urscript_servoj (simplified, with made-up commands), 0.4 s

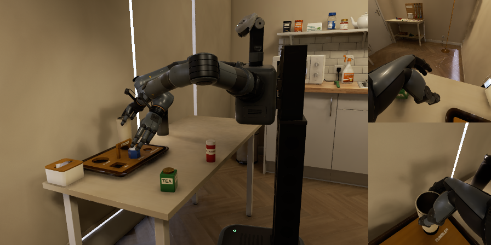R joints 103 21 -99 60 -116 74 -34, 714 35 918, 52 25 -81, 42 -91 -1, 62, tips 17 4 124, 27 81 125, 6 83 125, -14 42 57. L joints 91 91 -96 120 -122 100 -8, 488 389 924, 53 23 -82, 40 -92 0, 66, tips 16 -5 123, 27 -88 125, 6 -88 124, -13 -40 67. Torso joints 567. Base. Camera 14 1423 1269, 25 -94 -24, -97 -25 -3
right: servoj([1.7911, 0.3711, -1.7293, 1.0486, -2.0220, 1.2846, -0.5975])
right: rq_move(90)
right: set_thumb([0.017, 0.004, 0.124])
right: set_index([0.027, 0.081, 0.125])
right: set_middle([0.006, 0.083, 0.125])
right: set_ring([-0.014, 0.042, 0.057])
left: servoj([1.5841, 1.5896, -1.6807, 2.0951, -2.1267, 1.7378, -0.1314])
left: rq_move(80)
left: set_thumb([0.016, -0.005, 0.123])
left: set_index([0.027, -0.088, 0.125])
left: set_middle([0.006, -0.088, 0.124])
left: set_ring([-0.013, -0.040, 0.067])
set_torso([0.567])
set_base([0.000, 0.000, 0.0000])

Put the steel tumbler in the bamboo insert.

right: servoj([1.7884, 0.3650, -1.7423, 1.0625, -2.0424, 1.2836, -0.5680])
right: rq_move(128)
right: set_thumb([0.019, 0.029, 0.123])
right: set_index([0.026, 0.070, 0.124])
right: set_middle([0.006, 0.070, 0.123])
right: set_ring([-0.013, 0.042, 0.057])
left: servoj([1.5840, 1.5909, -1.6808, 2.0959, -2.1268, 1.7374, -0.1313])
left: set_index([0.027, -0.088, 0.124])
left: set_ring([-0.013, -0.040, 0.066])
set_base([0.000, 0.000, 0.0001])
